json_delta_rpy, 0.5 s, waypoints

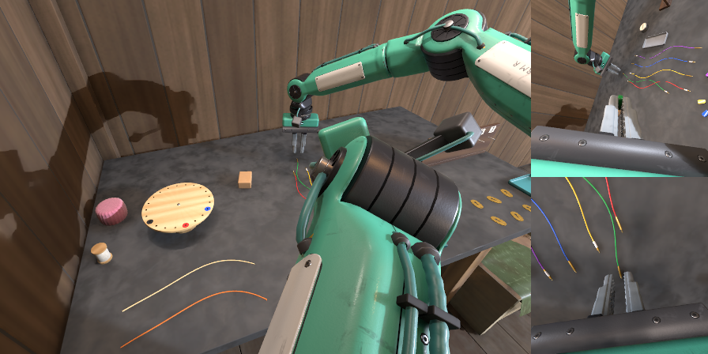R 552 -756 57, 1 0 -100, 98 18 1, 14. L 438 -314 319, 7 -89 -44, -42 38 -83, 5. Camera 467 25 540, 20 -77 -61, -97 -24 -2

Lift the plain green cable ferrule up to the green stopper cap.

{"right": {"position": {"x": 0.0, "y": -5.1, "z": -46.8}, "rotation": {"roll": -0.1, "pitch": -0.4, "yaw": 3.6}}, "left": {"position": {"x": -3.9, "y": 0.3, "z": 2.3}, "rotation": {"roll": 0.0, "pitch": -1.9, "yaw": -0.8}, "grip": 0.00}}
